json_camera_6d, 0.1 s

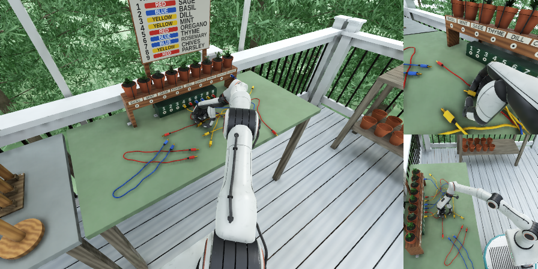R -6 -51 1084, -27 88 39, -77 -44 45, 10, tips 24 44 155, 25 89 157, 9 62 105, -14 57 93, -30 55 85. Base. Head -33 44. Camera 721, 0 -72 -69
{"arm": {"position": [-0.006, -0.051, 1.084], "rotation": [-0.570, 0.173, -0.803, -0.774, -0.440, 0.455], "gripper": 0.010, "thumb": [0.024, 0.044, 0.155], "index": [0.025, 0.089, 0.157], "middle": [0.009, 0.062, 0.105], "ring": [-0.014, 0.057, 0.093], "little": [-0.030, 0.055, 0.085]}, "base": [0.000, 0.000, 0.000], "head": [-0.571, 0.766]}

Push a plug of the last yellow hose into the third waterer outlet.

{"arm": {"position": [-0.003, -0.051, 1.090], "rotation": [-0.570, 0.171, -0.803, -0.774, -0.440, 0.456], "gripper": 0.010, "thumb": [0.024, 0.045, 0.154], "index": [0.025, 0.089, 0.157], "middle": [0.009, 0.062, 0.106], "ring": [-0.014, 0.057, 0.093], "little": [-0.030, 0.055, 0.085]}, "base": [0.000, 0.000, 0.000], "head": [-0.571, 0.767]}
